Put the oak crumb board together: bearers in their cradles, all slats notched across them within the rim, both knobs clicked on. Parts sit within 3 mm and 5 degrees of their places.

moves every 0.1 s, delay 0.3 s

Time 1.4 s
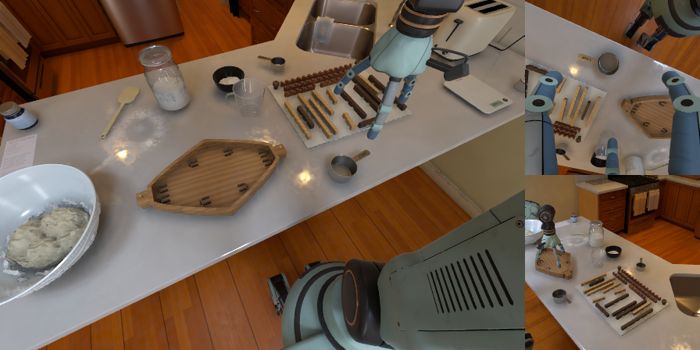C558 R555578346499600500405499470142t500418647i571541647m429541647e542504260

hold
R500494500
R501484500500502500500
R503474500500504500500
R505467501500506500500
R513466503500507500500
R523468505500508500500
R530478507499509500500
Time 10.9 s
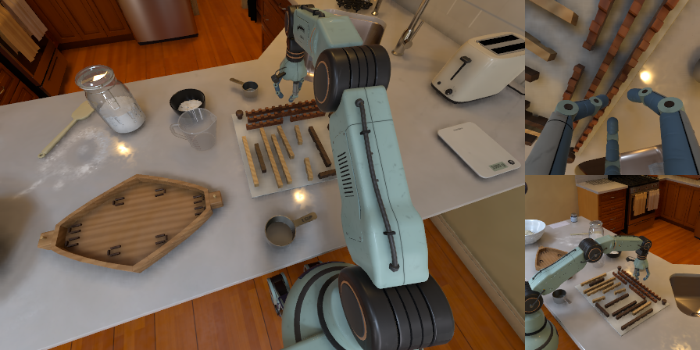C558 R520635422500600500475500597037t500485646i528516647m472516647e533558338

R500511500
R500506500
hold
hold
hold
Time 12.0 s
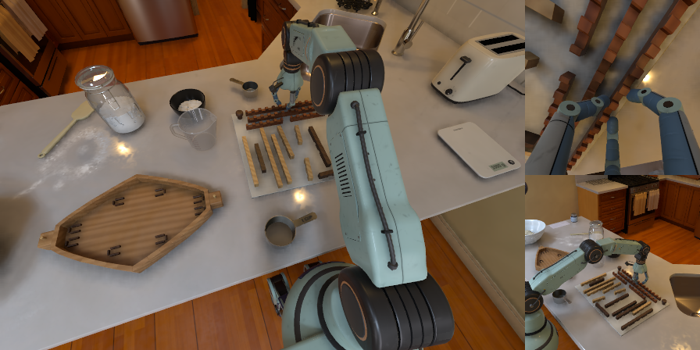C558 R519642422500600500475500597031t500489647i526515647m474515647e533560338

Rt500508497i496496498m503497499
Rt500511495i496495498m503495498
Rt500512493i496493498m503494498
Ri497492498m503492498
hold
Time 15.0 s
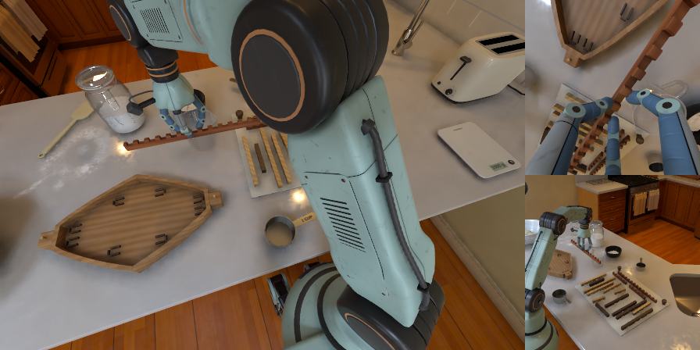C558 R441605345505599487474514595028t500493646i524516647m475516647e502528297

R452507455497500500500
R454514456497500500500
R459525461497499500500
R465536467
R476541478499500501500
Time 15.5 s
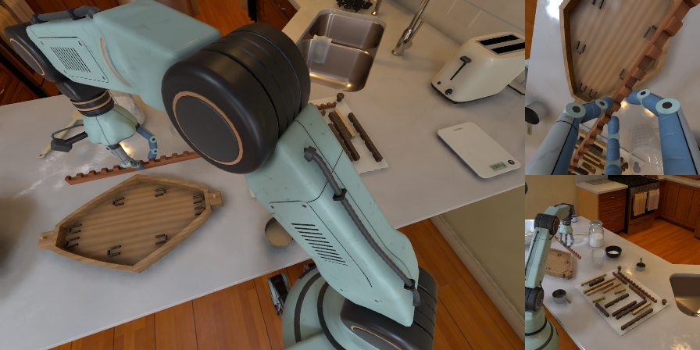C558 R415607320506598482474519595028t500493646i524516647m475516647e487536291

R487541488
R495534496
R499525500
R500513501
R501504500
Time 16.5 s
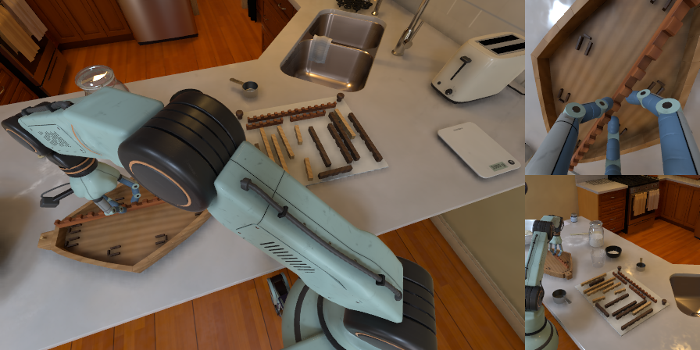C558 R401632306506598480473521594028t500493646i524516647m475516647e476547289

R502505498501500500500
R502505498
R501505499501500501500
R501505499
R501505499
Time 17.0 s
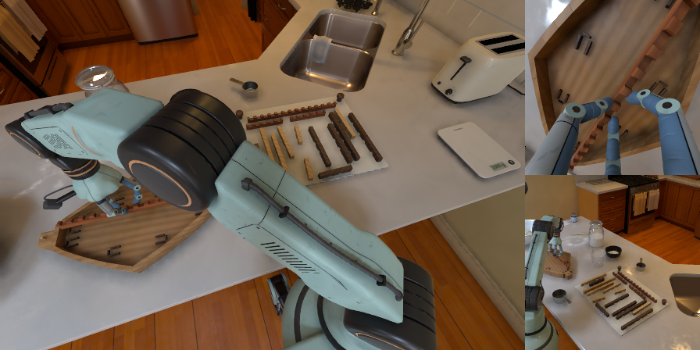C558 R402634306506598481473520594028t500493646i524516647m475516647e477546289

R500505500
R500506500
R500506500
R500505500
R500504500
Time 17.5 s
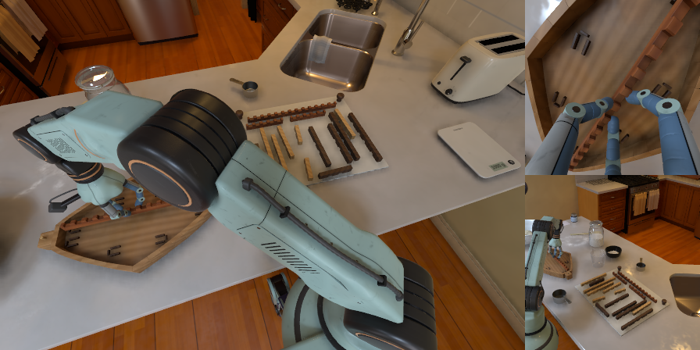C558 R402637305505598481473519594028t500493646i524516647m475516647e477546289

R500503500
R500503500
hold
R500501501
R500500503
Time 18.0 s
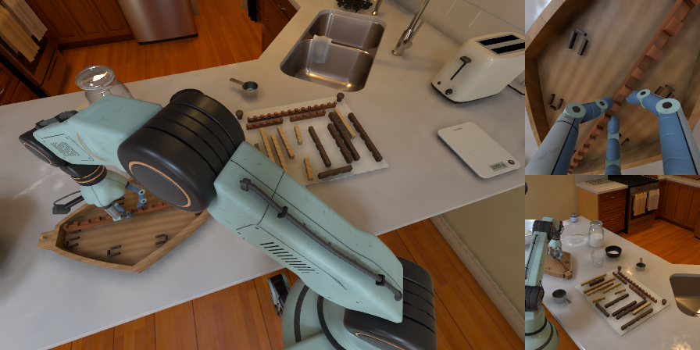C558 R402639305505598481473519594028t500493646i524516647m475516647e476547289

R500501502502500500500
R500501499505500501500
R501501496509500503500
R501502495512500504500
R501502497510500503500
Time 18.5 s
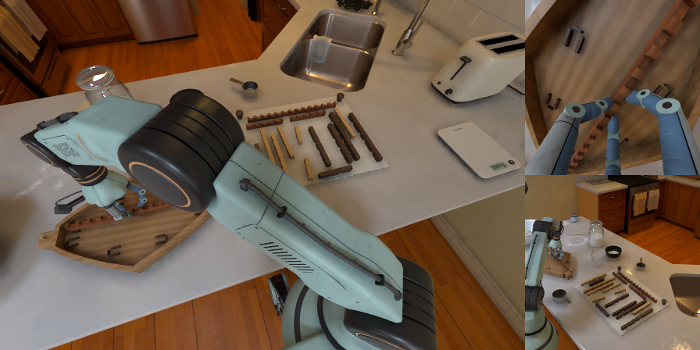C558 R402639306505599485473516595028t500493646i524516647m475516647e476546288

R500501498505500501500
hold
hold
Rt500507496i499496499m501496499
Rt500496499i503502500m497502500
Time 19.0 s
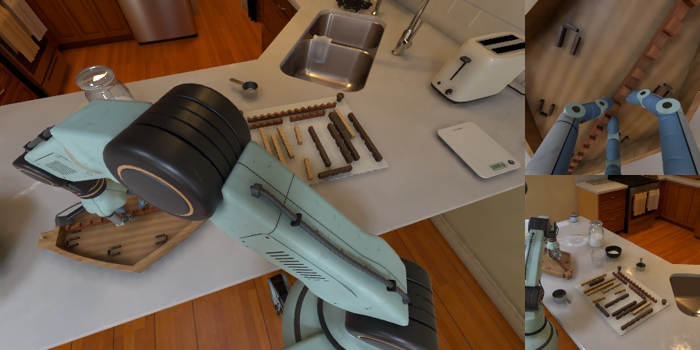C558 R402640305501600498473502596028t500493646i524516647m475516647e478541284

Ri504502500m496502500
Rt500496499i505502500m495502500
Rt500496499i502501500m498501500
Rt500495501i499499500m501499500
Ri499498500
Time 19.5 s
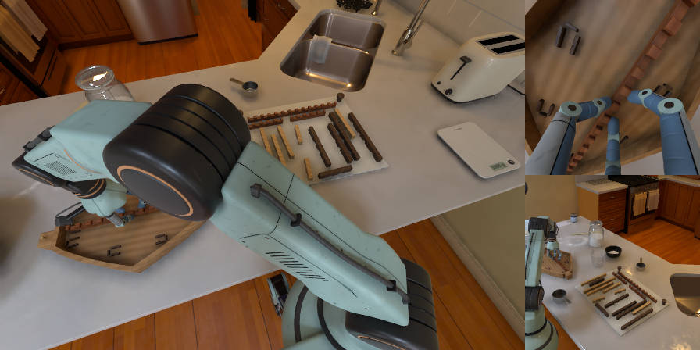C558 R402640305501600498473502596035t500489645i527518647m472518647e478541284

Rt500498502m501498500
hold
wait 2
R500488500
R503475501
R514469508
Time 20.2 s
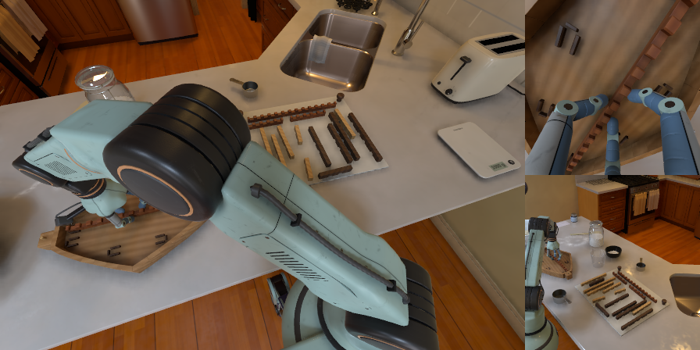C558 R402640305501600498473503596037t500484647i527517647m472517647e478541284

R528471516
R543478524
R553487529
R557493532
R559496533501500499500
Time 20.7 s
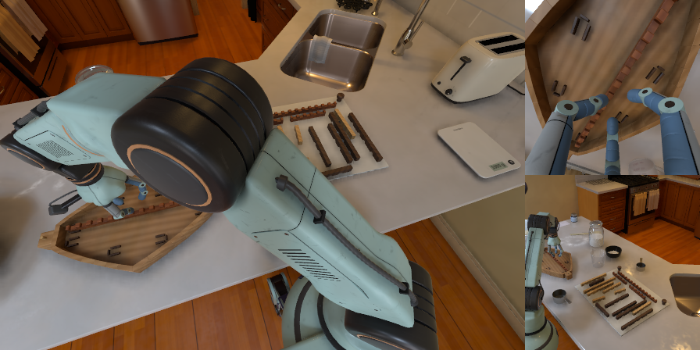C558 R411627310500600498472502596037t500484647i528516647m472516647e490531286

R558499533
R558500534
R557500536500501499500
R555500537
R553500539
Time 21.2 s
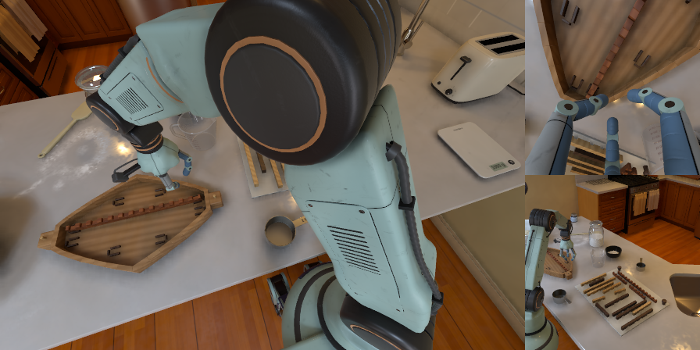C558 R442625328500600498473501596037t500484647i528516647m472516647e509520289

R552500541501500499500
R550500544
R549500546
R546500549
R544500551501501500500
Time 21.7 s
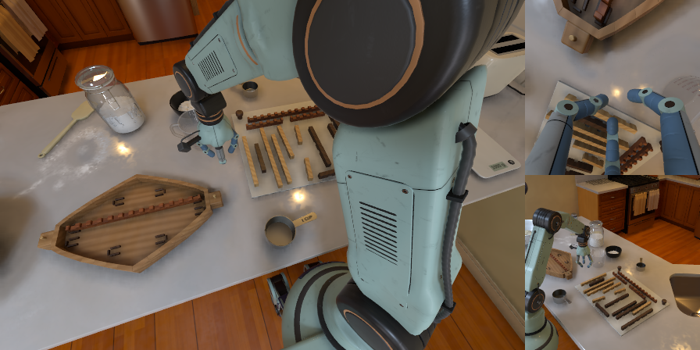C558 R473625352500600499473501596037t500484647i528516647m472516647e521517294

R542501553
R541501554
R539501555501500499500
R539501555
R538503554
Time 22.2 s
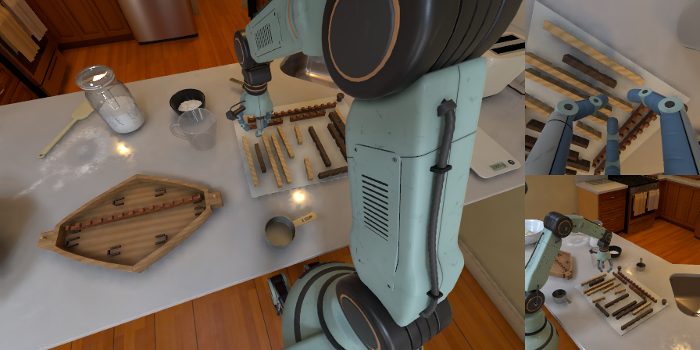C558 R497625380499600499474501597037t500484647i528516647m472516647e527524308

R537506552
R532510545
R526513537
R515517522
R506519510
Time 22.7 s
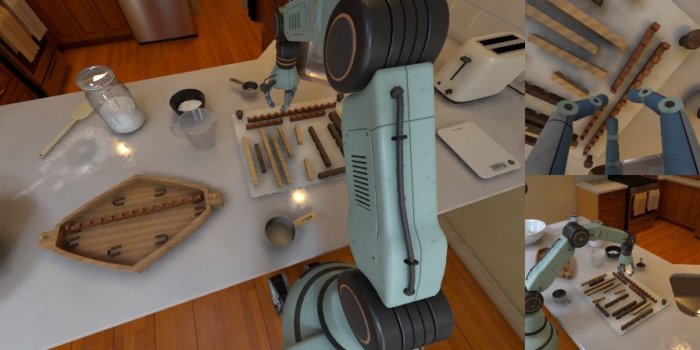C558 R515626405499600499474501597037t500484647i528516647m472516647e533540326

R501512503
hold
R500500499501501500500
hold
hold
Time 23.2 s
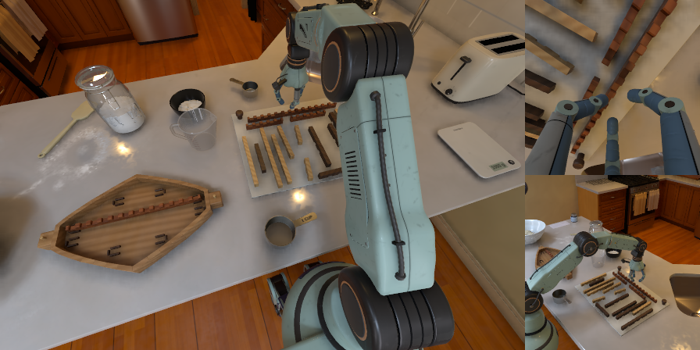C558 R521634414500600500474500597037t500484647i528516647m472516647e534547331

R500506500
R500512499
R500515499
R500515500
R500513500
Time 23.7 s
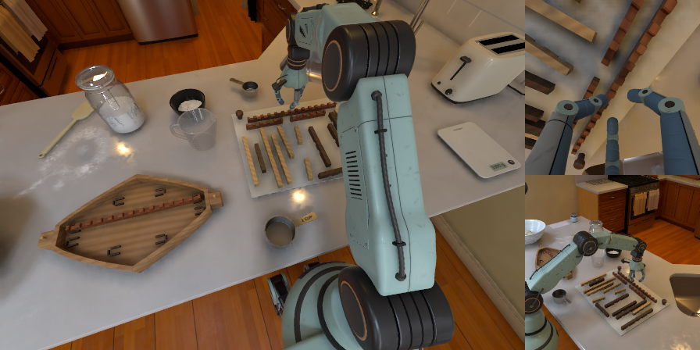C558 R521635414500600500475500597037t500484647i528516647m472516647e534547331

R500510500
R500505500
hold
hold
Rt500505500i497498500m503498500
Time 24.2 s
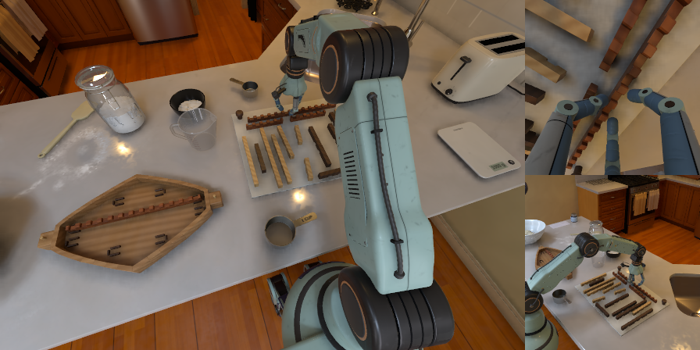C558 R521642414500600500475500597037t500484647i528516647m472516647e534549333

hold
Rt500506499
Rt500507498
Rt500508498i499499500m501499500
Ri499498500m502498500
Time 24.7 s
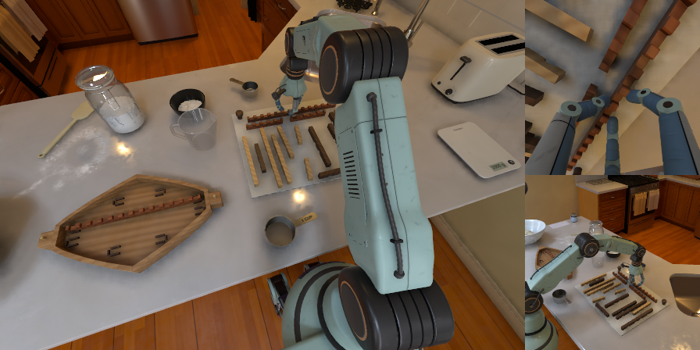C558 R521642414500600500475500597031t500489647i525515647m474515647e534549333

Rt500508497i498496499m503496499
Rt500510495i498494499m504494498
Rt500511494i497492499m504493498
Rt500512493m504492498
Ri497491498m504491498
hold
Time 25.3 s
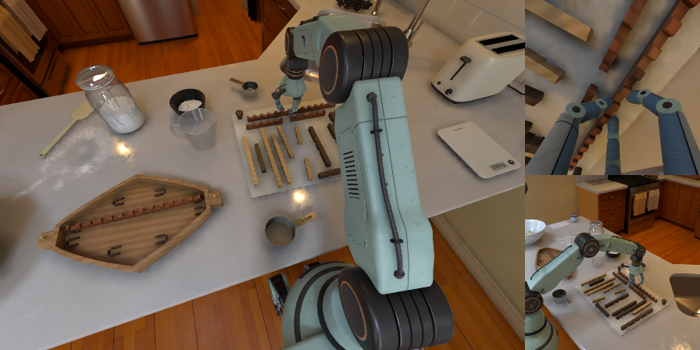C558 R521642414500600500475500597028t500492647i525516647m475516647e534549333

R500498500
R500488500
R499476498
R495468488
R490466476
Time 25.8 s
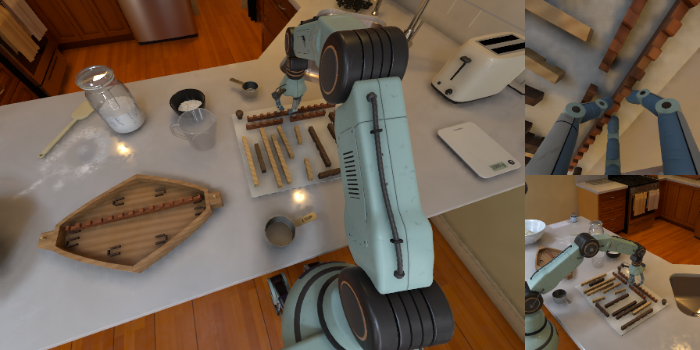C558 R521641413500600500475500597028t500493646i525516647m475516647e534548332

R483474460499500499500
R478485446
R475492439498500499500
R474496438497500500500
R473499439496500500500
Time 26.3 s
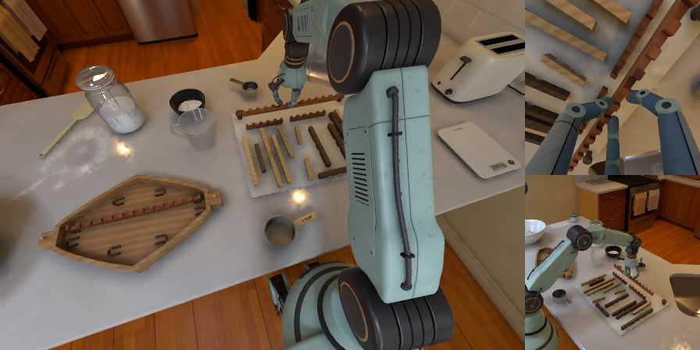C558 R516626400500600500475500597028t500493646i525515647m475516647e532531318

R473500438496500500500
R472501438496499499500
R471501440
R467501442497500500500
R463500444496500500500
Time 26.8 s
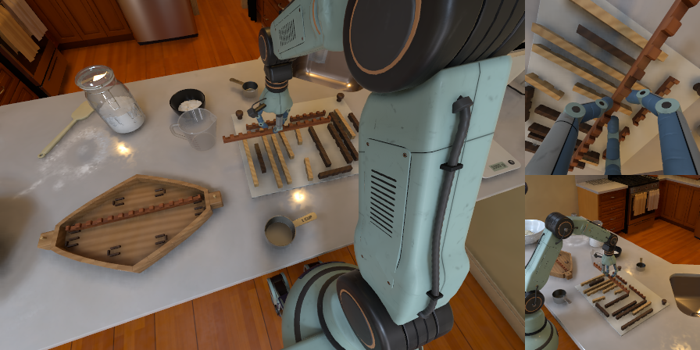C558 R502625367501600496475504597028t500493646i525515647m475516647e529517298

R458501448496500500500
R453501452496500500500
R449501457496500500500
R445501461497500500500
R442501466497499500500
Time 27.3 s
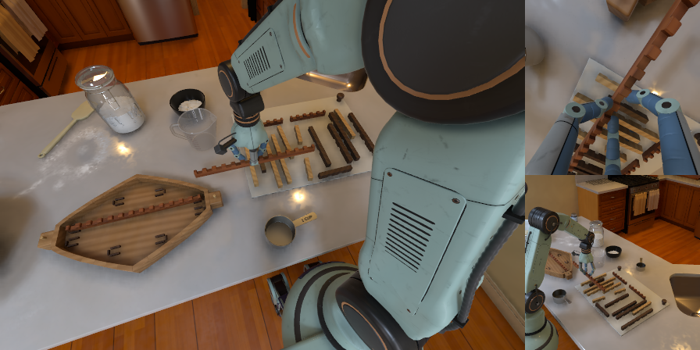C558 R483625336503600492474508596028t500493646i525515647m475516647e526512286

R439500469496499500500
R437501473496500500500
R436501475497500500500
R436501476497500500500
R436502476497500500500
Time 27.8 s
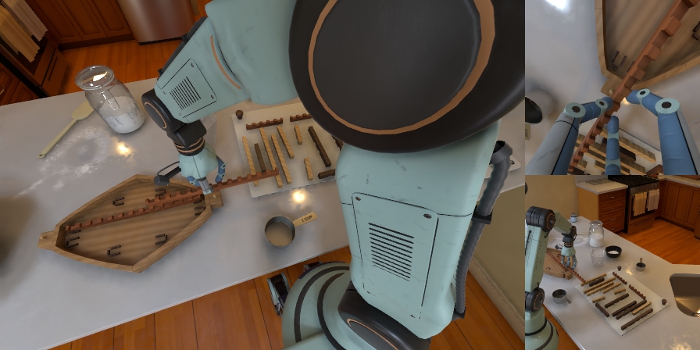C558 R453625316505599487473514595028t500493646i525515647m475516647e511517286

R437505476
R439507477498500501500
R448511480
R458515484499500501500
R475519491
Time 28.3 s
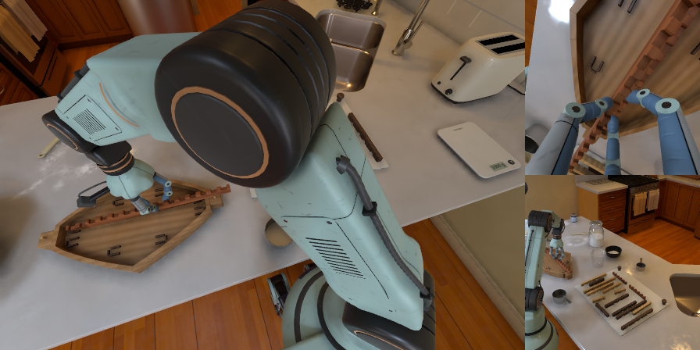C558 R419626303506598483473518595028t500493646i525515647m475516647e488531285

R490520497
R498513500
hold
R500501500
hold
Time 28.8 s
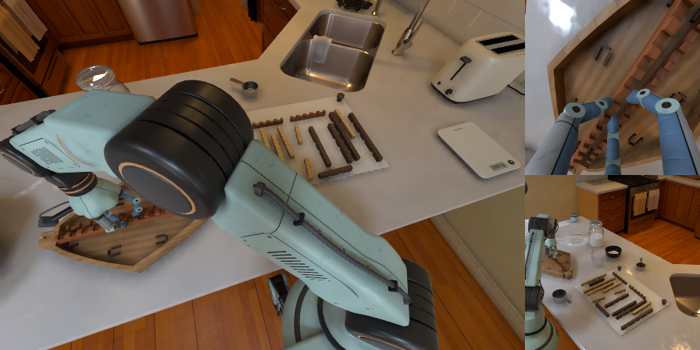C558 R405635297506598482473519594028t500493646i525515647m475516647e479541285

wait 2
R500501500
R500503499502500501500
R500504499
R500504499
R500505499501500500500
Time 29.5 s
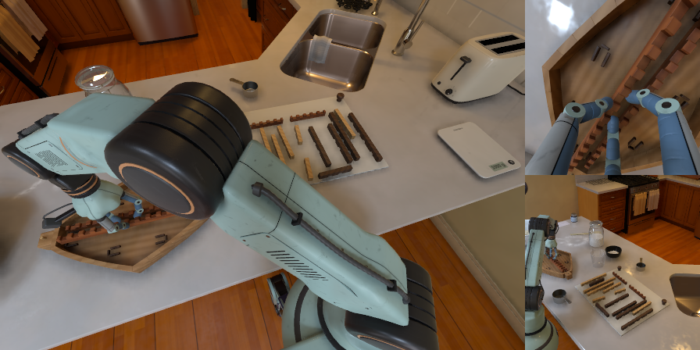C558 R404636297505598482473519594028t500493646i525515647m475516647e479541285

R500505500
R500504500
R500504500
R500503500
hold
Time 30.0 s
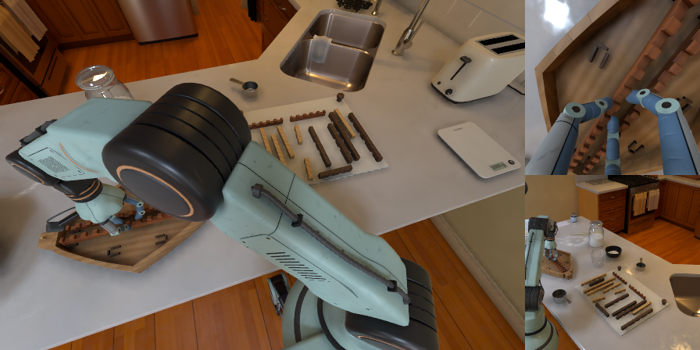C558 R404638296505599484473516595028t500493646i525515647m475516647e478541284

R500501501
R500501502
R500501502502500500500
R500502500505500501500
R501503498508500502500
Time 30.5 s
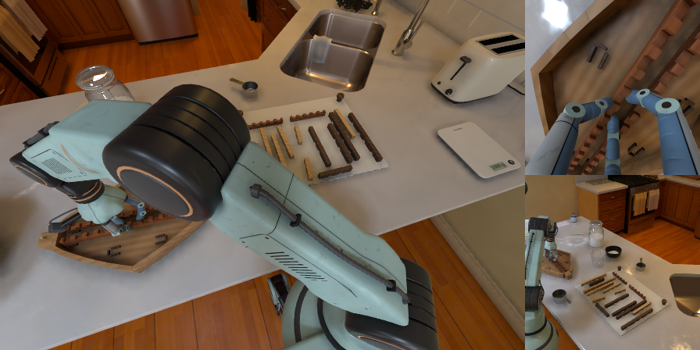C558 R404639297504599484473516595027t500493646i525515647m475516647e478542285

R500500501499500500500
Rt500509495i498493498
R499500502
Rm503493498
hold
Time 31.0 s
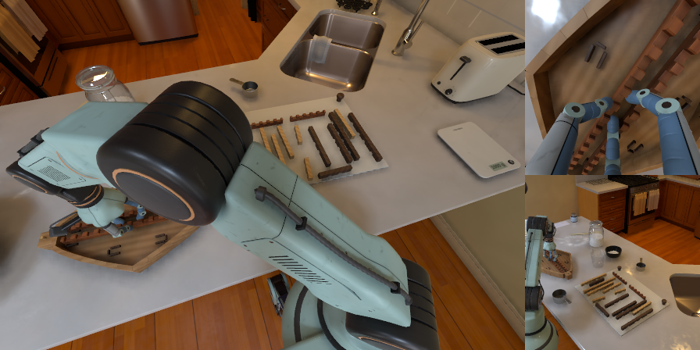C558 R404639297504599487473513595027t500492646i525515647m475515647e478541284

hold
R500497500
R500494500
R500493500
R500493500
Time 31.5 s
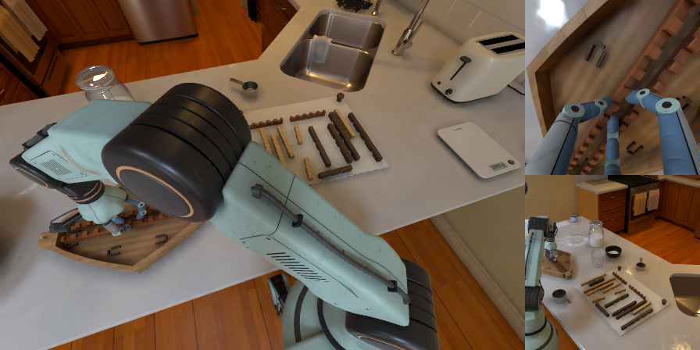C558 R404639297504599487473514595028t500492646i525515647m475515647e479541284

R500495500
hold
hold
R500500499
R500502498498500498500
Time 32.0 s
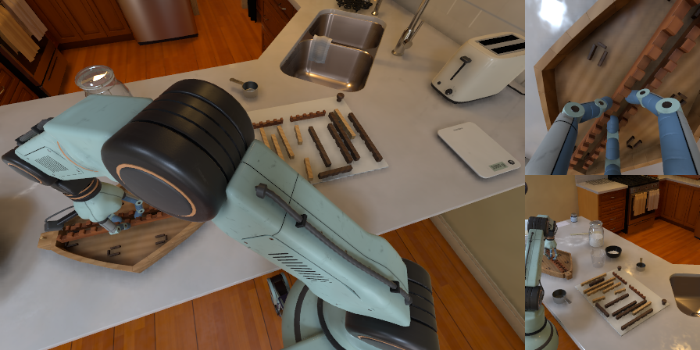C558 R404636297504599487473514595028t500492646i525515647m475515647e479540284

R500503498497499497500
R500504499
R500505500
R500504500
R500503500
R500502500
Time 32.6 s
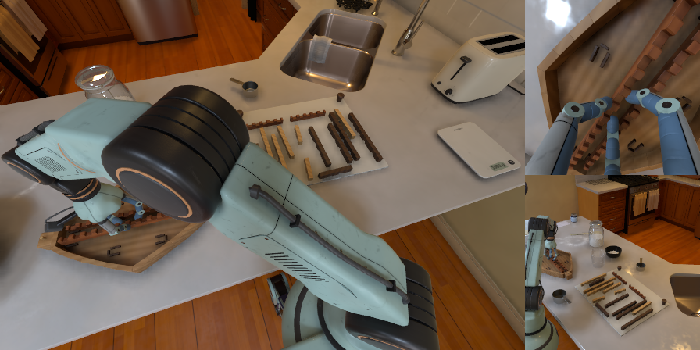C558 R405637296506599484473517595028t500492646i525515647m475515647e478542284

R500502501
R500501502
R499500502
R500501501503500501500
R501502499507500502500
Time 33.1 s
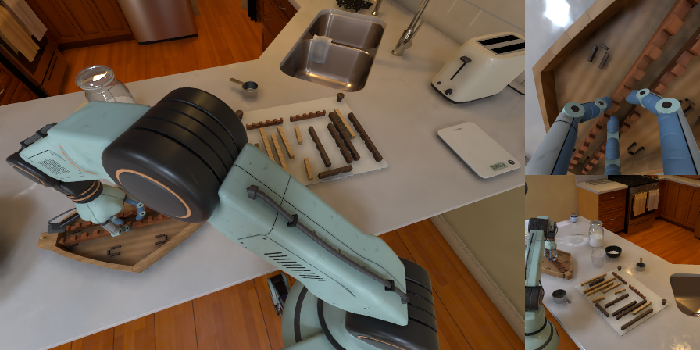C558 R404639297506599484473517595028t500492646i525515646m475515647e477543285

R501501496510500503500
R501502495512500503500
R500501497509500502500
hold
R500500500
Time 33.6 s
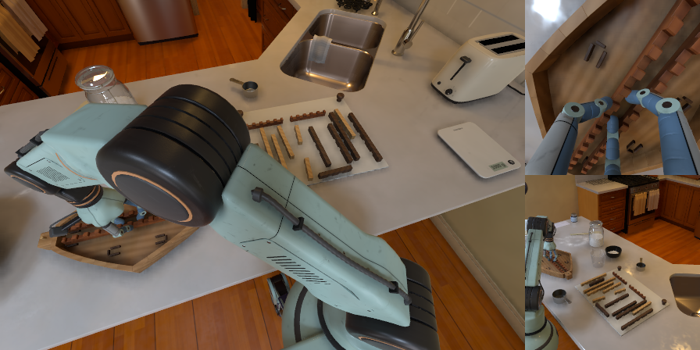C558 R405640296503600495472505596028t500492646i525515646m475515647e479538281

hold
Rt500496499i502501500m498501500
Ri504502500m496502500
Rt500496499
Rt500496499i504502500m497502500
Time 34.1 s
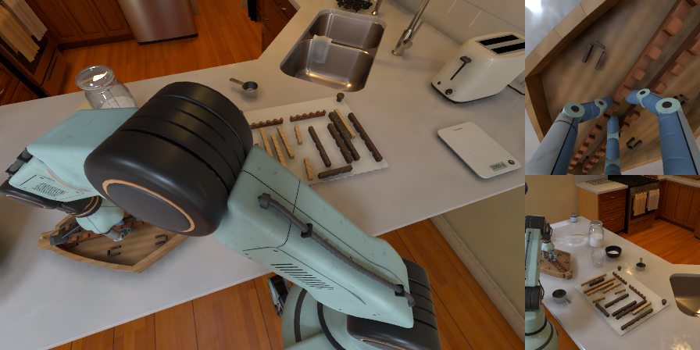C558 R405640296502600501472500596028t500492646i525515646m475515647e480538280

Rt500497501i501500500m499500500
Ri499499500m501499500
hold
Ri499499500m501499500
hold
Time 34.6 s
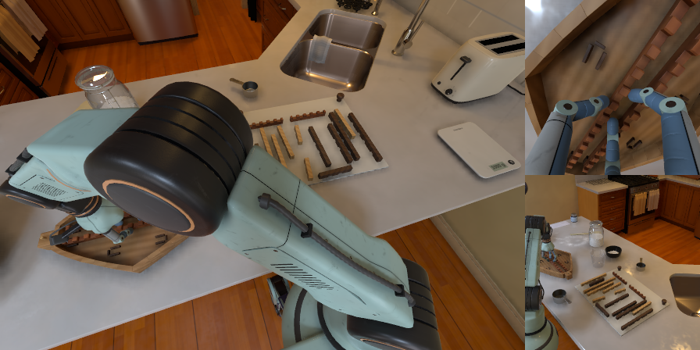C558 R405640296502600501472500596037t500485646i528517647m472516647e480538280

hold
R500488500
R502476501
R513470508
R525472516
R539479525
R549487532
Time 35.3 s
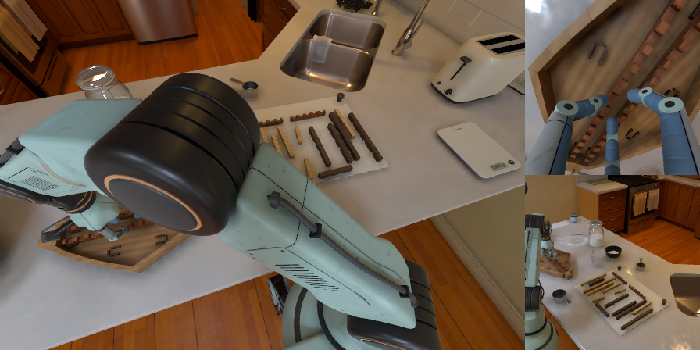C558 R407632297502600501472500596036t500485646i528516646m473516647e484533280

R554493535
R555496535500501500500
R554499535
R553500537
R551500539500501499500
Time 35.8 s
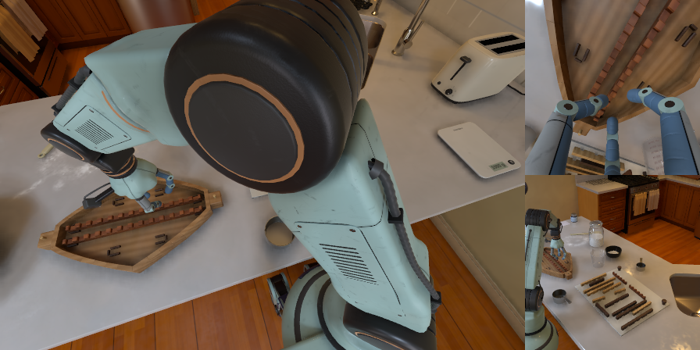C558 R432625314501600500473500596036t500485646i528516646m473516647e503521284

R549500541
R547500544
R545500547
R543501549500501500500
R540501551
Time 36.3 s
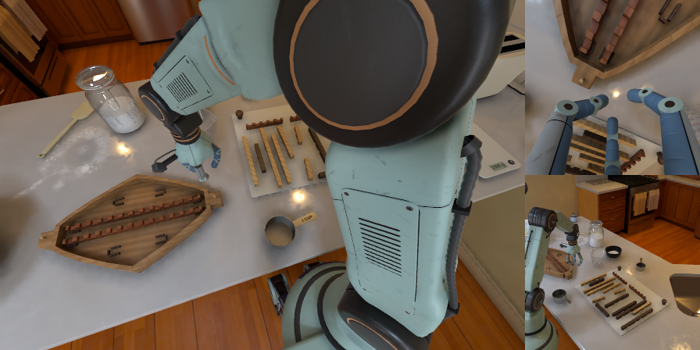C558 R462625339500600500474500597036t500485646i528516646m473516647e517516289

R537500554
R535500555
R534501556501501499500
R532502557
R530504556
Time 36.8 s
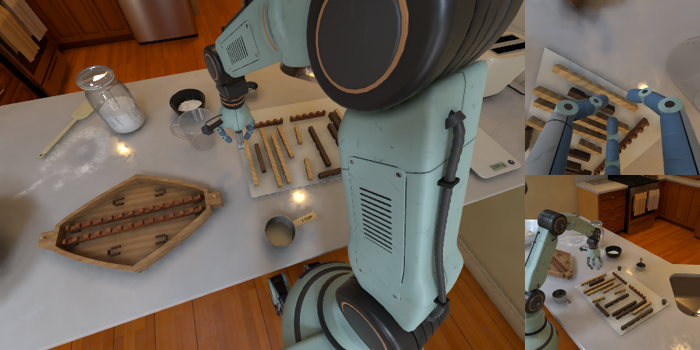C558 R481625364500600499475500597036t500485646i528516646m473516647e522520300

R529506553
R525510546
R520514536501501500500
R512517522
R505518509
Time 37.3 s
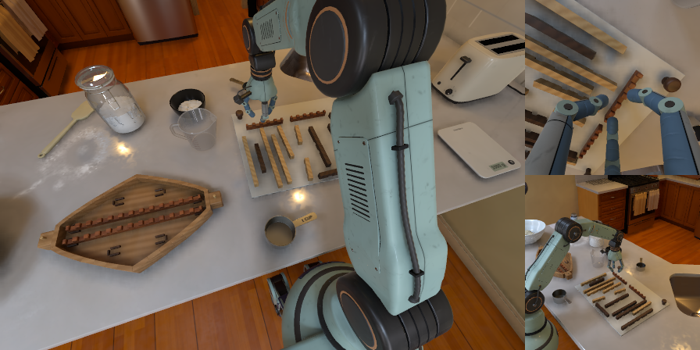C558 R497627393500600500475500597036t500485646i528516646m473516647e525533317

R501512502
hold
hold
hold
R499506499500499500500
